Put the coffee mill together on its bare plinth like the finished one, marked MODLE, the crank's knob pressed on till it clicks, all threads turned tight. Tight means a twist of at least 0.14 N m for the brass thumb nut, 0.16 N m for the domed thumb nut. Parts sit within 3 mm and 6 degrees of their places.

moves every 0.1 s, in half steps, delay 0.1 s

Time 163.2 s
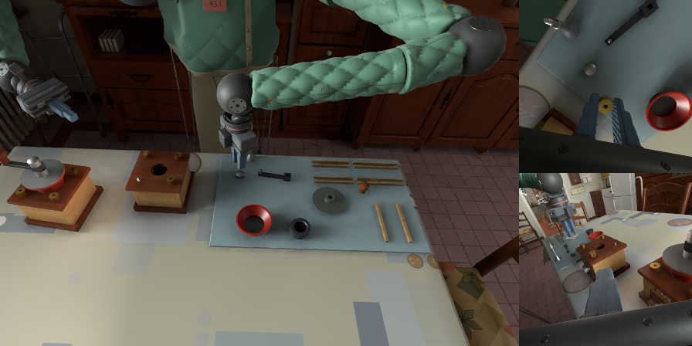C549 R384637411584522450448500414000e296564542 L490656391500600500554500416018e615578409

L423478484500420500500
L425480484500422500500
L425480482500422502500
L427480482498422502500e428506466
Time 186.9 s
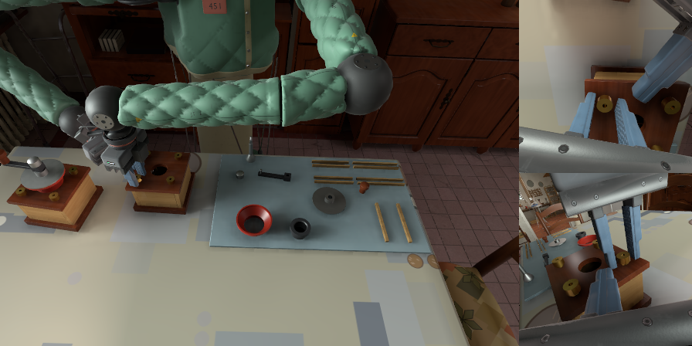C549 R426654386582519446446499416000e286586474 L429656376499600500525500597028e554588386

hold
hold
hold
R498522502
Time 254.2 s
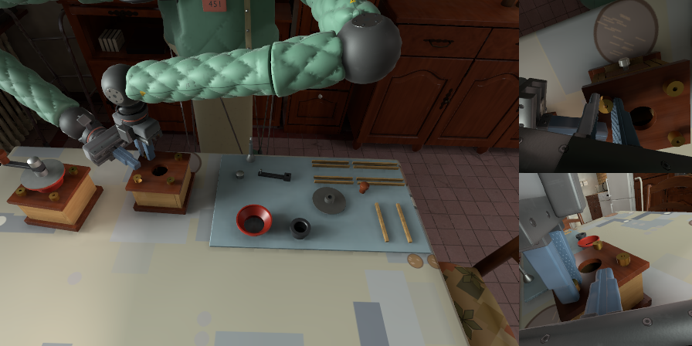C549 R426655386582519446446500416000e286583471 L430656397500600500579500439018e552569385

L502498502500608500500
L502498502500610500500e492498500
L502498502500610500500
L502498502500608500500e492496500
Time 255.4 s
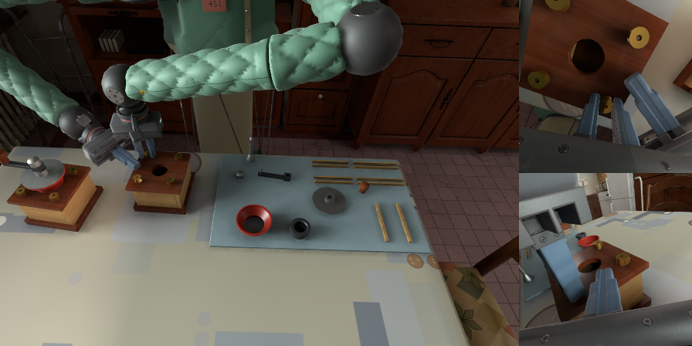C549 R426655386582519446446500416000e286583471 L430656397500600500400500499018e550565385

L502498502500612500500
L500498502500608500500
L500498502498610500500e492500500
L500498502498610500500
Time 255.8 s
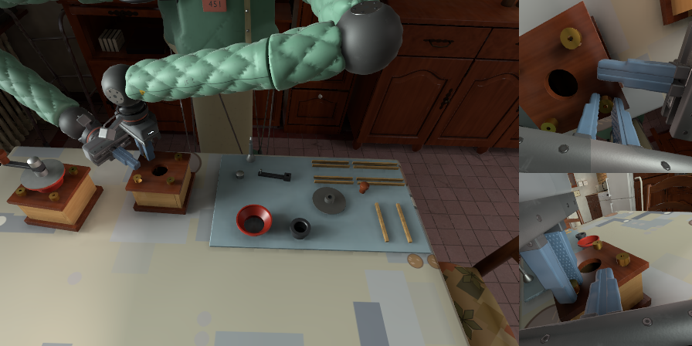C549 R426655386582519446446500416000e286584471 L430656397500600500432500573018e550565385

L500498502500600500500
L500498502500562500500
L502498502500522500500
hold
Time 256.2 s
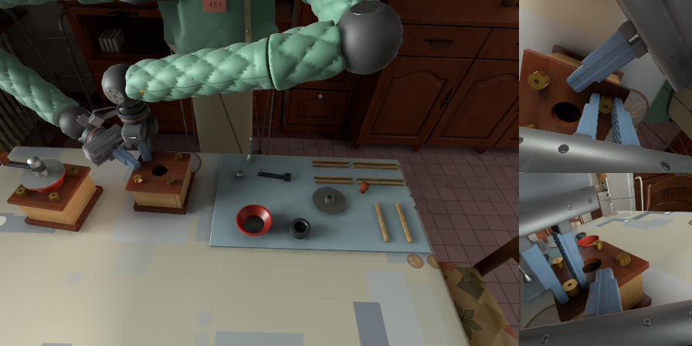C549 R426655386582519447446500416000e286584471 L430656397500600500493500600018e550565385

hold
L500498502500454500510e492496500
Re503494484 L500498502500408500500
L500498502500392500500
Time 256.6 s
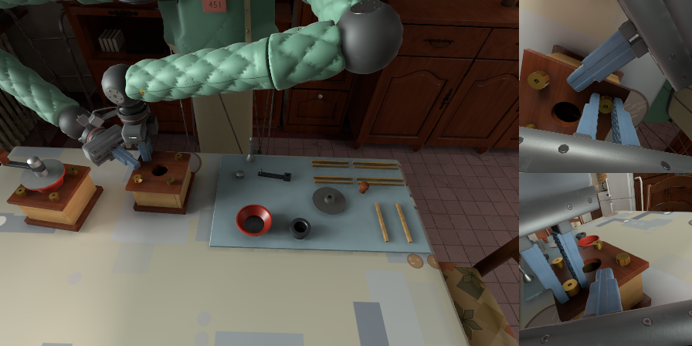C549 R426655386582519446446500416000e286584471 L430656397500600500481500598018e550564385

L502498502500390500500
L502498502500390500500
R498520502 L502496502500390500500e496506500
Re501500490 L500498502500392500500
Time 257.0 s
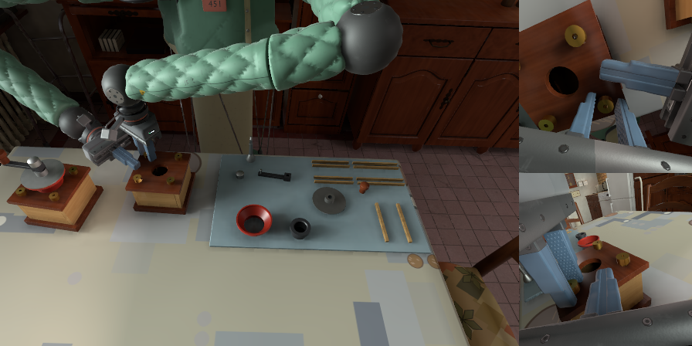C549 R426655386582519446446500416000e286583471 L430656397500600500415500552028e550565385

R496518504 L500498502500390500500
L502498500500392500500
L502498502500390500500
L502498502500390500500e494506500
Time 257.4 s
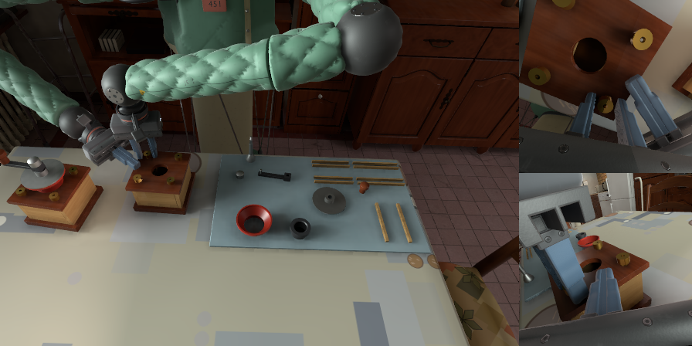C549 R426655386582519446446500416000e286583471 L430656397500600500404500473028e551566385

Re503498488 L502498502500392500500
L500498502500392500500
L500498502500390500500
R498520502 L502500502500392500500
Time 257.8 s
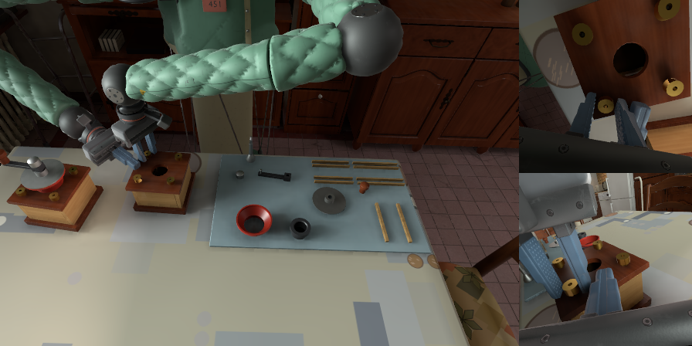C549 R426655386582519446446500416000e286583470 L430656397500600500455500411028e551566385

L502498502500392500500
L502498502500390500500e494508500
L500498500500390500500
L500496500500390500500
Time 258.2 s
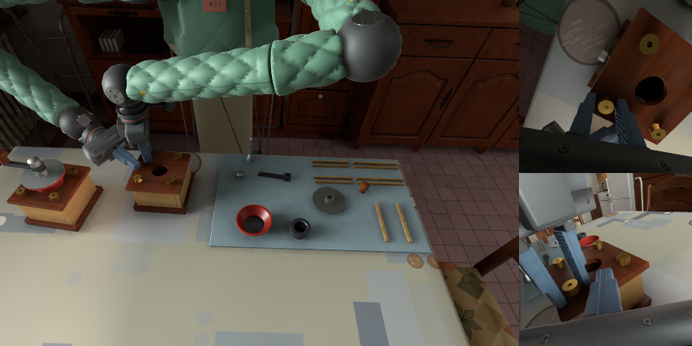C549 R426655386582519446446500416000e286583471 L430656397500600500535500406028e551568385

L502496502500392500500e498510498
Re501494488 L502498502500390500500
L502500502500392500500e496510500
Re500512502 L502500504500390500500
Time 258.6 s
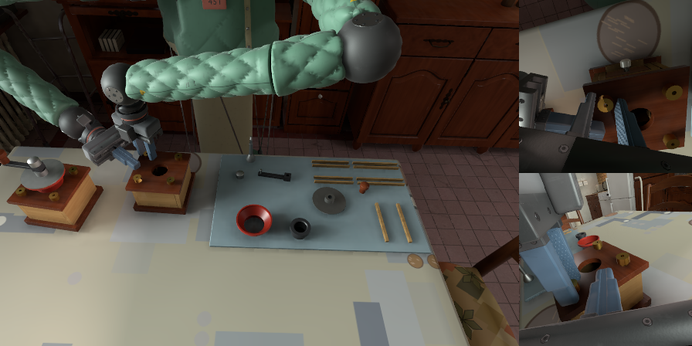C549 R426655386582519446445500416000e286582469 L430656397500600500593500462028e552570385

L500492502500388500500
R496516502 L500498500500392502500
L502500500500392500500
R498518502 L502498502500392500500e496508498
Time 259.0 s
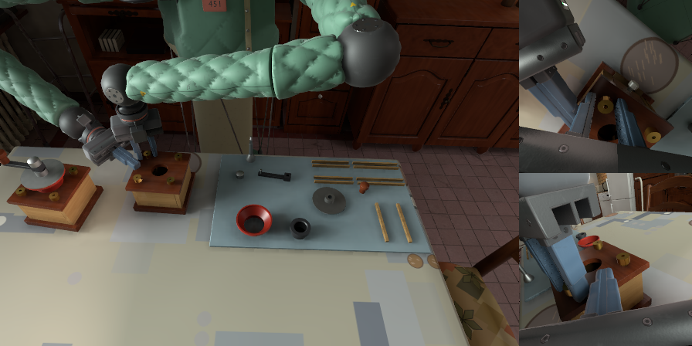C549 R426655386582519446446500416000e286583471 L430656397500600500590500543028e552572385

L502498502500398500500
L502498502500436500500
hold
R498518502
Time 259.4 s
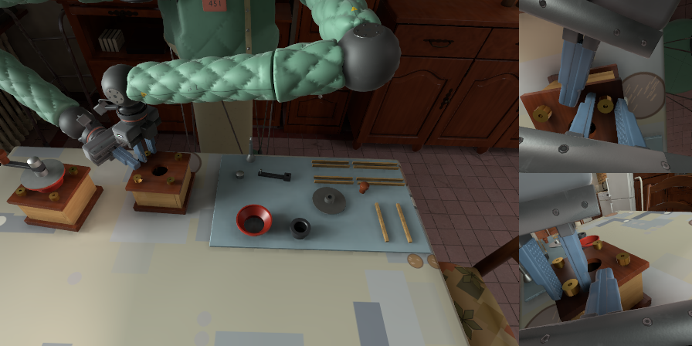C549 R426655386582519446446500416000e286583471 L430656397500600500543500590028e553574385

L500498502
L500498502498508500481
L502498502498546500500
L502498502500586500500
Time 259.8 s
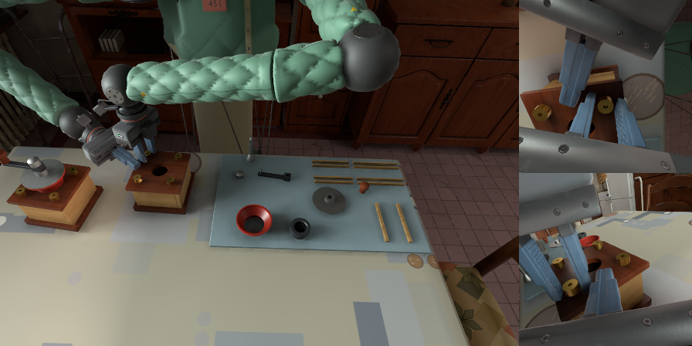C549 R426655386582519446446500416000e286583470 L430656397500600500544500590028e552574385

L502498502500604500500e492492500
L502498502500610500500
L502498502500612500500e490488499
L502498502500610500500
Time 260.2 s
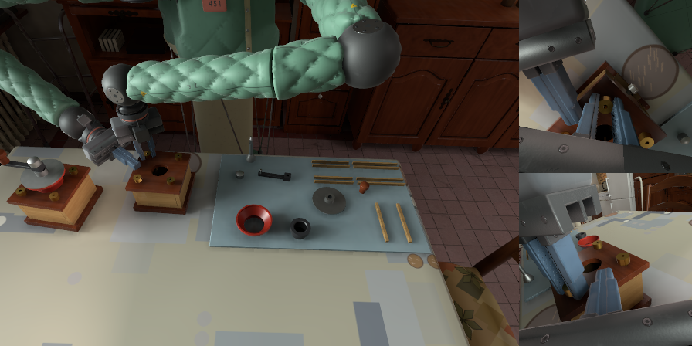C549 R426655386582519446446500416000e286583470 L430656397500600500592500538018e552572385

L502498502500610500500
L502498502500608500500
L502498502500608500500e490492499
L500498502500608500500
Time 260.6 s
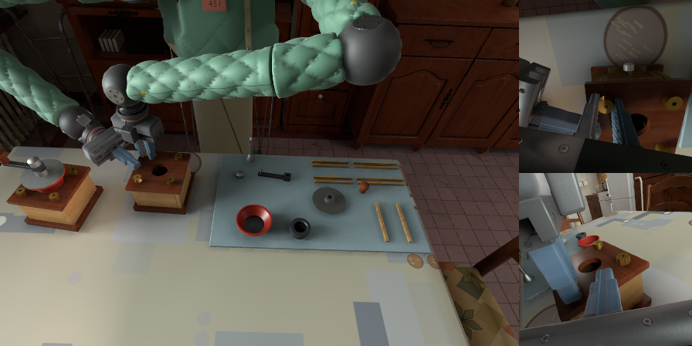C549 R426655386582519446446500416000e286583471 L430656397500600500590500457018e552570385

L500498502498610500500
L500498502498610500500e490496499
L500498502500608500500
L500498502500612500500e490496499
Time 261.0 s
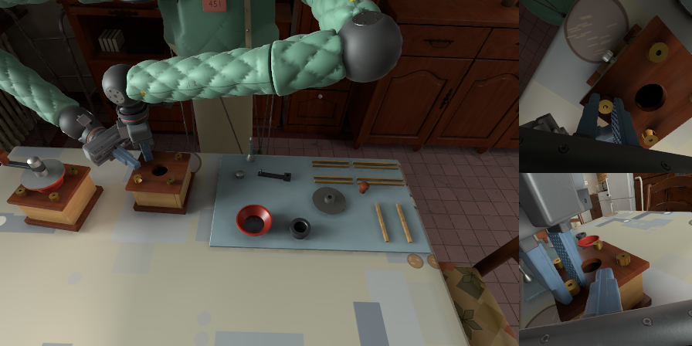C549 R426655386582519447446500416000e286583471 L430656397500600500531500405018e551568385

L500498502500608500500
L500498502500610500500
L500498502500610500500e492498500
L500498502500610500500
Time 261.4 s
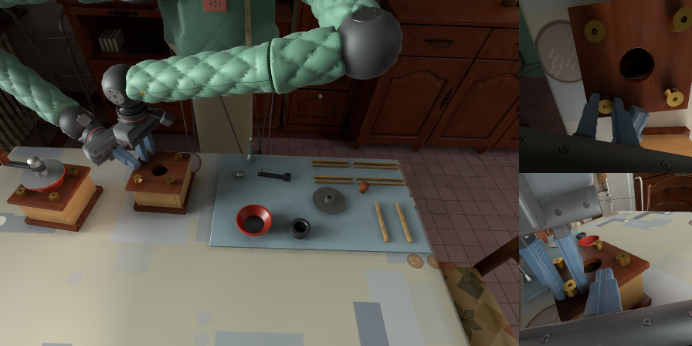C549 R426655386582519447446500416000e286583471 L430656397500600500451500413018e551567385

L500498502500610500500e492496500
L500498502500612500500
L502498502500608500500
L502498502500610500500e492496500
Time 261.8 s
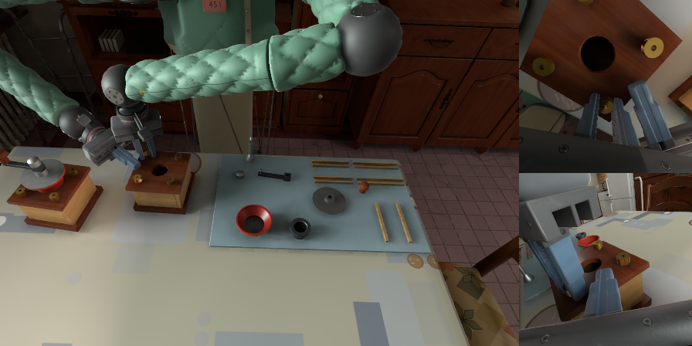C549 R426655386582519446446500416000e286584471 L430656397500600500403500478018e550566385

L502498502500608500500
L502498502500610502500
L502498502500608502500e496502500
L502498502500610500500
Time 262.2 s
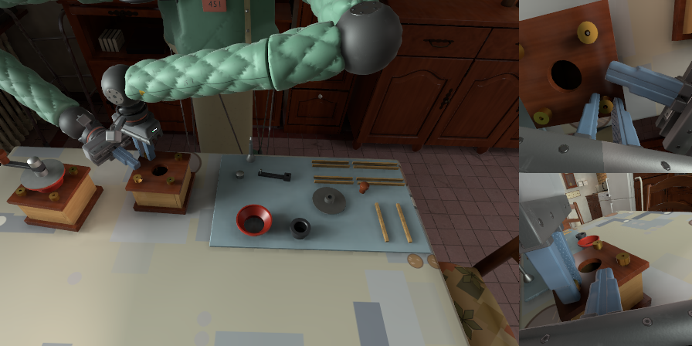C549 R426655386582519446446500416000e286583471 L430656397500600500418500557018e550565385

L502498502500610500500
L502498502500602500500e492498500
L502498502500564500500
hold
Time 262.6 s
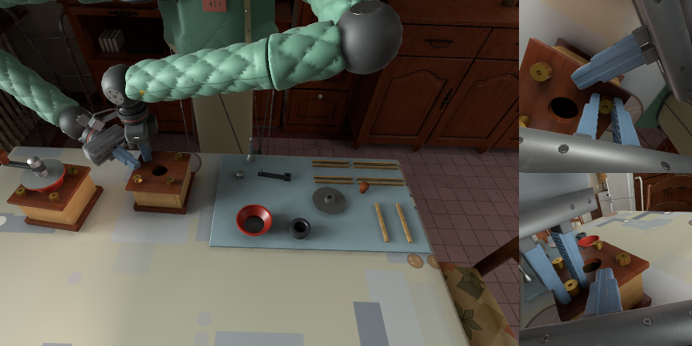C549 R426655386582519446446500416000e286583471 L430656397500600500485500599018e550564385

L502498502500504500500
hold
hold
L502498502498454500510
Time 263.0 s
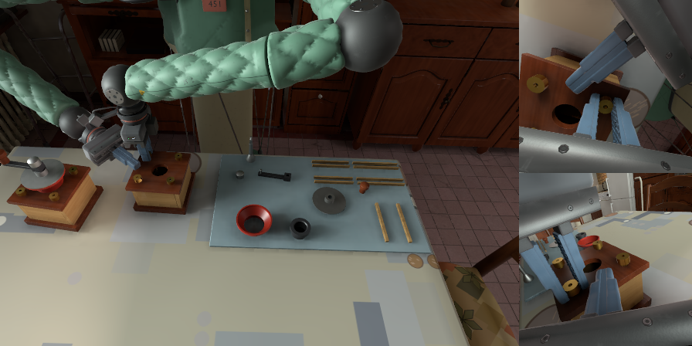C549 R426655386582519446446500416000e286583471 L430656397500600500495500600018e550563385

L502498502500408500500
L502498502500392500500e496508500
Re503500490 L502498502500388500500
L500496502500392500500
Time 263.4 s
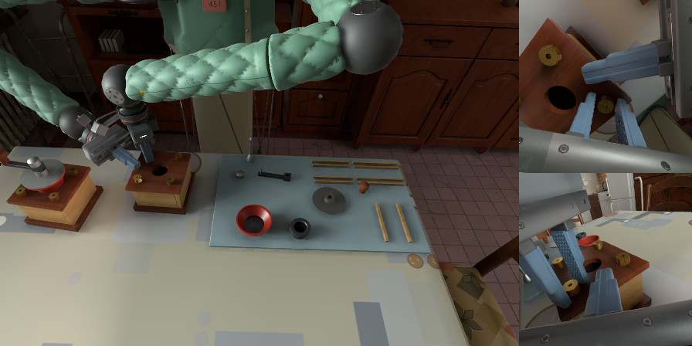C549 R426655386582519446446500416000e286584471 L430656397500600500443500582028e550564385

L500496500500390500500
L502500502500390500500
L502498502500392500500e494506500
L500498502500392500500
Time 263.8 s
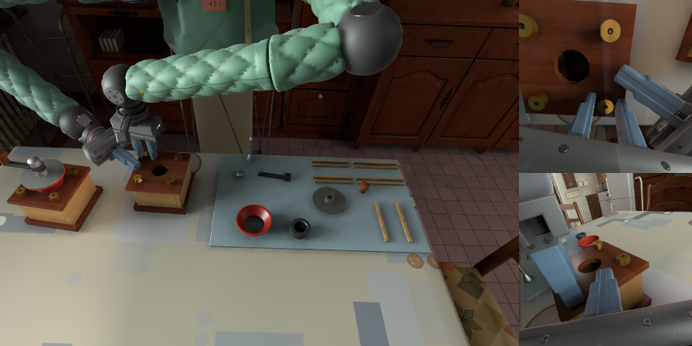C549 R426655386582519446446500416000e286583471 L430656397500600500401500513028e551565385

L500498502500392500500
L502498502500390500500
R498520502 L502498502500390500500e494504500
Re501494486 L502498502500390500500
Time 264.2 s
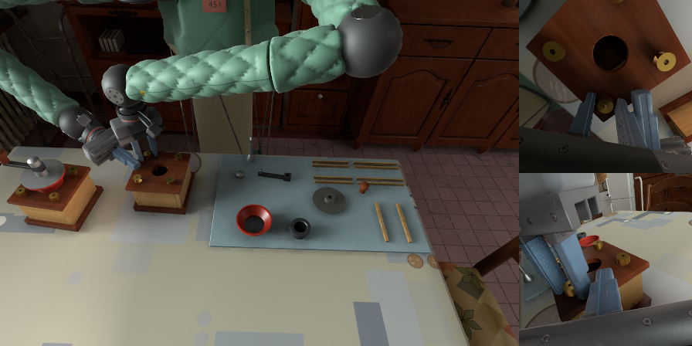C549 R426655386582519446446500416000e286584471 L430656397500600500423500437028e551567385

L500498502500392500500
R496518502 L500498502500392500500
L502500502500392500500
L502496502500392500500
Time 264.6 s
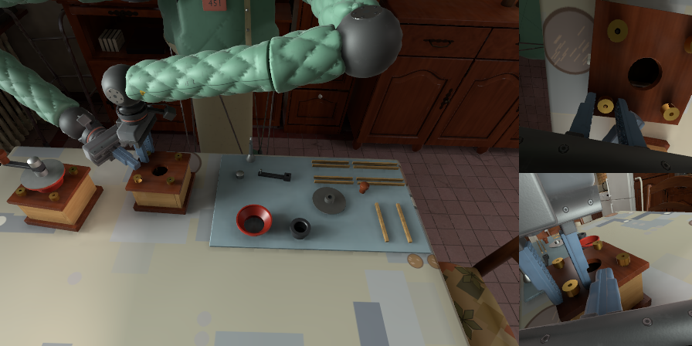C549 R426655386582519446446500416000e286583471 L430656397500600500495500400028e551567385

R498520504 L502498502500390500500e496510500
Re503500488 L500498502500388500500
L500496502500390500500
L502496500500392500500
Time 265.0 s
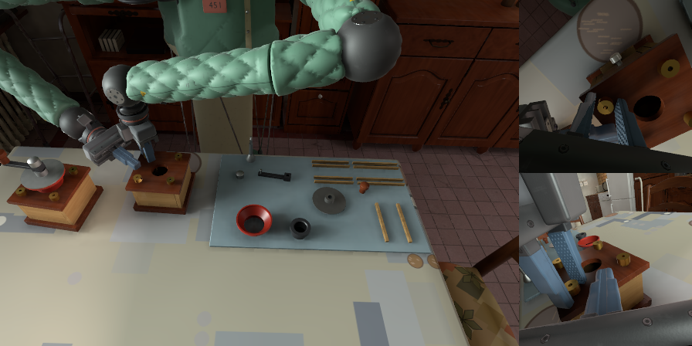C549 R426655386582519446446499416000e286584471 L430656397500600500570500429028e551568385

R498518502 L502500500500390500500
L500498502500392500500e496516500
Re503500490 L502498504500392500500
L502498502500390500500
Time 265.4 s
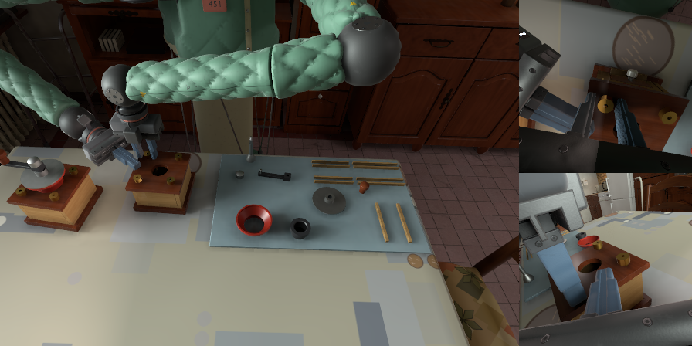C549 R426655386582519446446500416000e286584471 L430656397500600500600500503028e552571385

L502496500500392502500
L502500502500392500500e498516500
L502498502500398500500
L500498502498438500500
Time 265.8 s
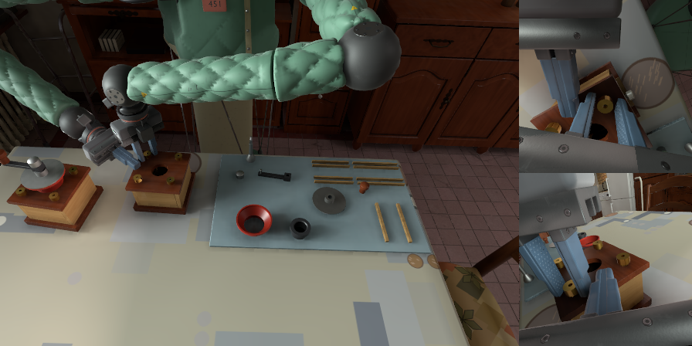C549 R426655386582519446446500416000e286583471 L430656397500600500565500576028e552573385

L500498502498478500500
L500498502500496500500
hold
L502498500500508500481
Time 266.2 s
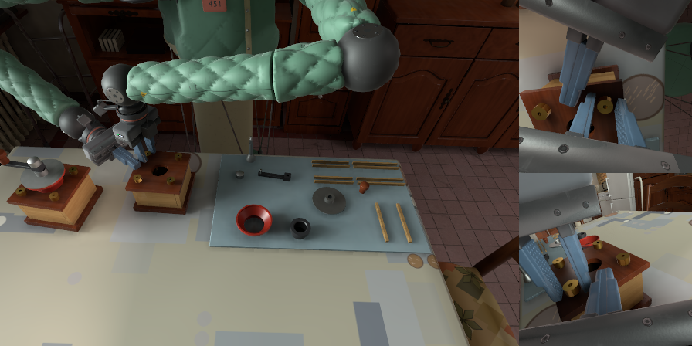C549 R426655386582519446446500416000e286583471 L430656397500600500541500591028e552574385

L502498502500546500500
L502498502500588500500e494492500
L502498502500606500500
L502498502500610500500e490492499
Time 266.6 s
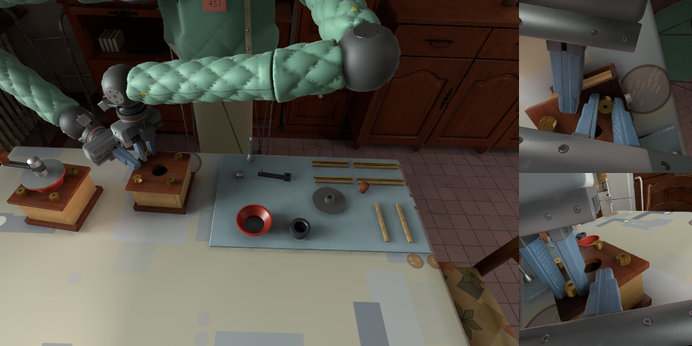C549 R426655386582519446446500416000e286583471 L430656397500600500569500572019e552573385

L502498502500610500500
L502498502500612500500e490492499
L502498502500608500500
L502498502500610500500
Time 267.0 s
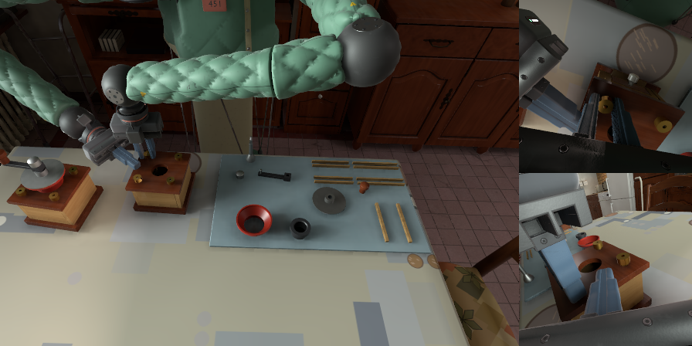C549 R426655386582519446446500416000e286583470 L430656397500600500600500498018e552570385

L502498502500608500500e492492500
L500498502500610500500
L500498502500608500500
L500498502500610500500e492496500
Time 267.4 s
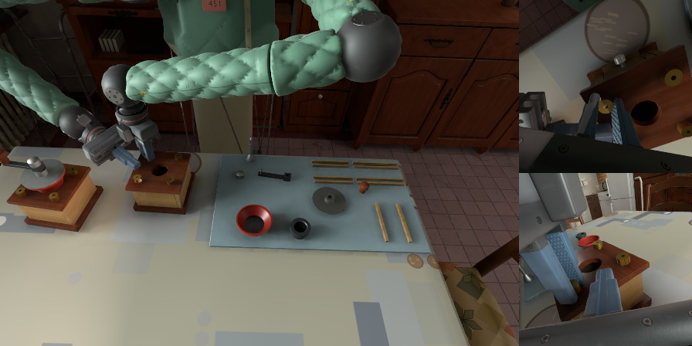C549 R426655386582519446446500416000e286583470 L430656397500600500566500425018e551569385

Re502502492 L502498502500612500500
L502498502500612500500
L502498502500610500500
R498520502 L502498502500608500500
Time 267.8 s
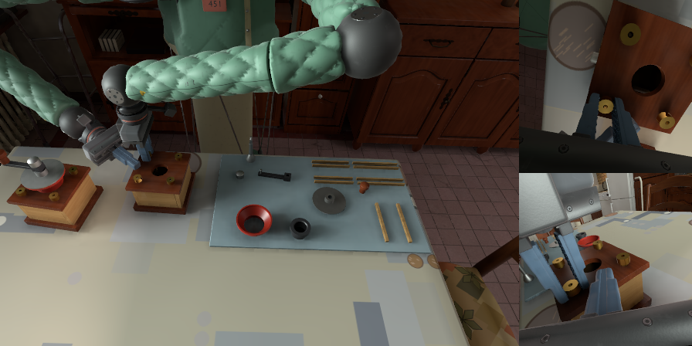C549 R426655386582519446446500416000e286583471 L430656397500600500490500400018e551567385

L500498502500580500500e492500500
L500498502500554500500
L502498502500474500500
hold
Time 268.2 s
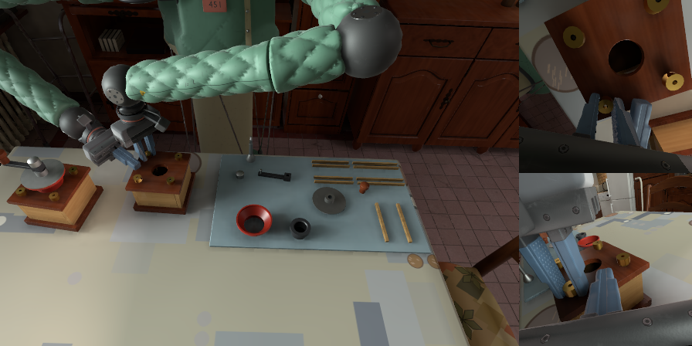C549 R426655386582519446446500416000e286584471 L430656397500600500435500424018e551566385

hold
hold
hold
L502498502500514500500
L502498502500528500500
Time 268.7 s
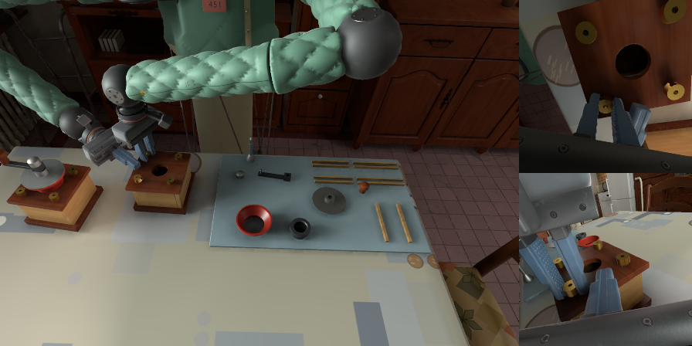C549 R426655386582518446446500416000e286584471 L430656397500600500450500413018e551567385

L502498502500534500500
L502498502500534500500
L502498502500522500500
hold
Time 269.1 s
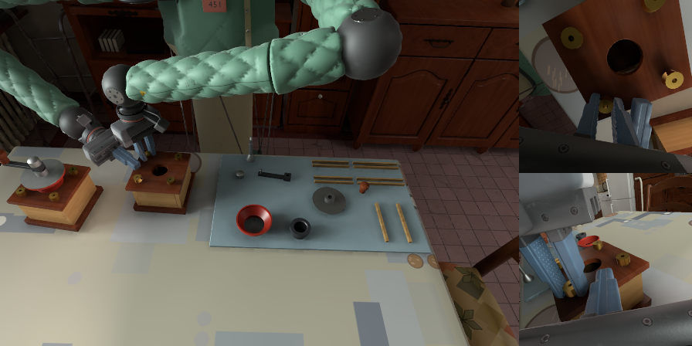C549 R426655386582518446446500416000e286584471 L430656397500600500433500426018e551567385

hold
L502498502500502500513
hold
hold
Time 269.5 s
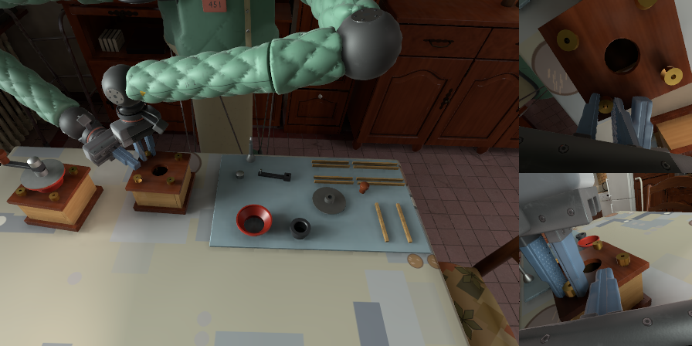C549 R426655386582518446446500416000e286584471 L430656397500600500431500428020e551567385

L500498502500502500500
L500496502
L500488502500498500500
L502478502500492500500
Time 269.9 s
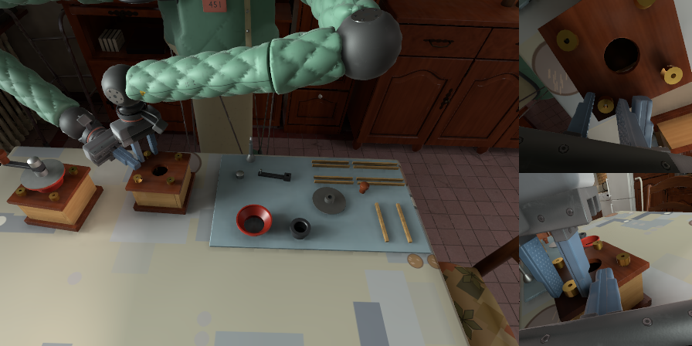C549 R426655386582518446446500416000e286584471 L430656397500600500430500428031e551567385

L502474502500490500500
L502476498500492500500
L511484483500492500500e510492501
L522494465500492500500e516492503
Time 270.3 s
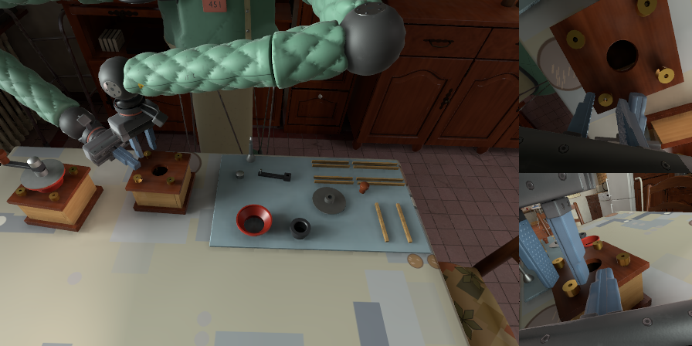C549 R426655386582518446446500416000e286584471 L430651396500600500435500424031e552565385

Re501498490 L523498445500492500500
L514496433500490500500
L492494427498490500500
R496518502 L473500438498492500500
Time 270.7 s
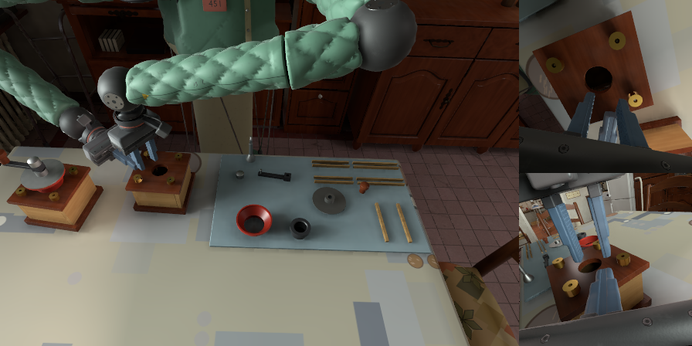C549 R427655386582519446446500416000e286583470 L434651383500600500441500419031e556563386

L472500460500492500500
L485504483500490502500
L496510496498490502500
L502514502498492500500
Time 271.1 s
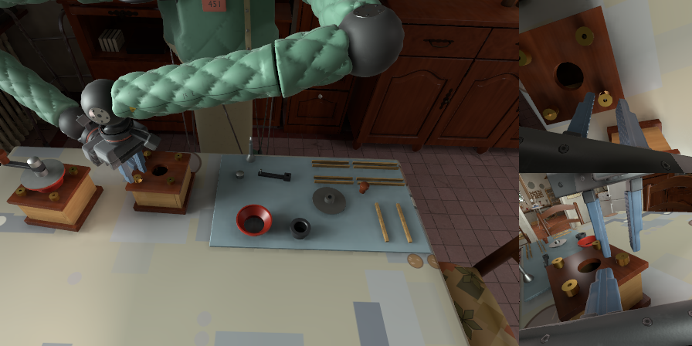C549 R426655386582519447446500416000e286583470 L429652376500600500447500415031e551566385

L502516502500492500500
L500516502500492500500
hold
hold
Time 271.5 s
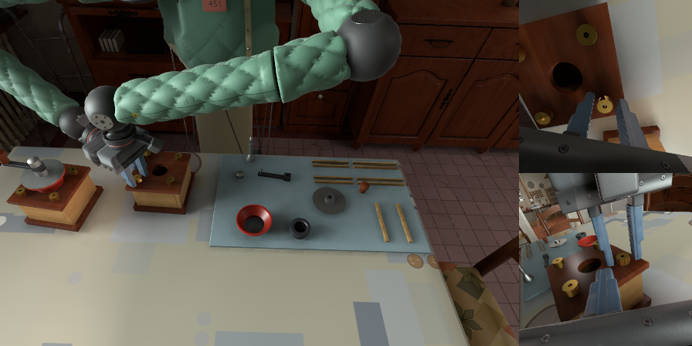C549 R426655386582519447446500416000e286583470 L429656376500600500451500413031e551568385

hold
hold
L502498502500500500478
hold
hold
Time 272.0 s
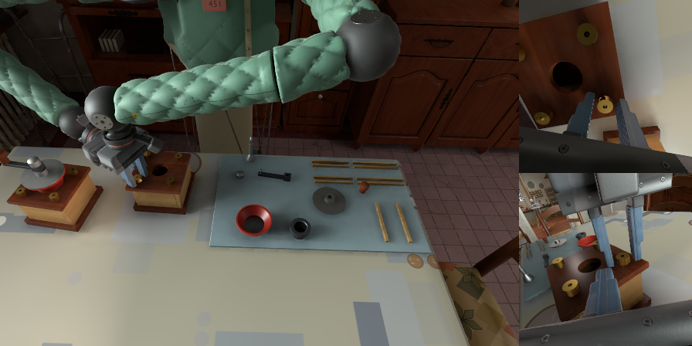C549 R426655386582519446446500416000e286583471 L429656376500600500451500413022e551568385

hold
L500498502500514500500
L500498502500540500500
L500498502500560500500e496500500
